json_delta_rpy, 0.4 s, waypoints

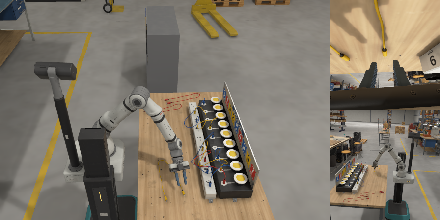R -217 -487 57, -69 -16 -70, 22 -97 0, 32. Base. Camera -1344 -327 1480, 79 -4 -62, -4 -100 1

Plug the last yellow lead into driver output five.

{"arm": {"position": {"x": -25.7, "y": -7.5, "z": -42.1}, "rotation": {"roll": 0.0, "pitch": 0.0, "yaw": -0.8}}}
